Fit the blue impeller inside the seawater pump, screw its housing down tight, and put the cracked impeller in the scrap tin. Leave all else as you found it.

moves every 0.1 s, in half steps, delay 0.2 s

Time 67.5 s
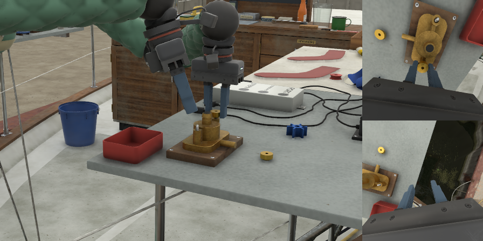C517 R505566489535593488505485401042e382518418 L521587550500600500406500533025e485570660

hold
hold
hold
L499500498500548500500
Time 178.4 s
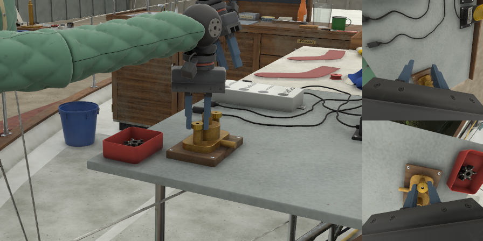C517 R510587528500600500401500515025e412541442 L533566585533593484555468423044e497512712

hold
R499500498500504500500
R497500500
hold
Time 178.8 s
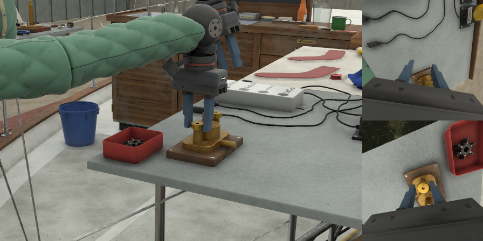C517 R510587528500600500416500554036e411545444 L533566585533593484555468423044e497512712

hold
hold
R499502498500454500500
R499502498500410500500
R499500498502388499500
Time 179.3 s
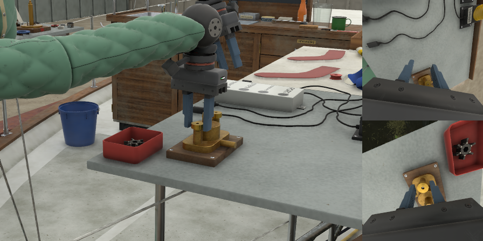C517 R510587528500600500415500552036e411545444 L533566585533593484555468423044e497512712

R497500497502388499500
R497500497500386500500
R497502500500388500500
R497500500500386500500
